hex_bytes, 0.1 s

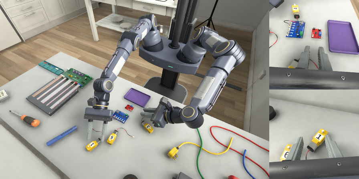R -166 572 243, -11 54 -83, -99 -1 13, 48. L 44 571 365, -73 53 43, 50 0 86, 18. Camera 610, 0 74 67, 100 1 0

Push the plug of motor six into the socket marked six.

7D67FA818800800800909800800800800800800D6F
